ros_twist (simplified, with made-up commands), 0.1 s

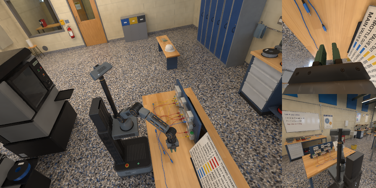R 473 -406 165, 2 -23 -97, 100 6 0, 20. Base. Camera 323 -980 1327, -3 76 -65, 98 -9 -15

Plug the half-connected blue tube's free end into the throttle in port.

twist: {linear: {x: -0.059, y: -0.057, z: -0.176}, angular: {x: 0.06, y: 0.00, z: -0.51}}
gripper: {position: 0.020}
cmd_vel: {linear: {x: 0.000, y: 0.000}, angular: {z: 0.00}}
